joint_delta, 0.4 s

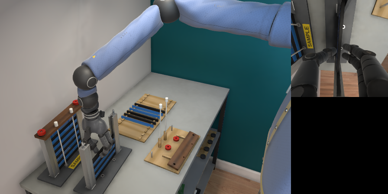R joints 94 12 -119 84 -64 10 -24, 797 7 138, -6 -1 -100, -99 -10 6, 16, tips 0 -20 177, 15 18 178, -15 18 178. Torso joints 866. Base. Camera 217 637 907, 41 -75 -52, -88 -47 -2

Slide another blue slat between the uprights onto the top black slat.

R528511513511481522531500t500500500i500500500m500499500 B500500500
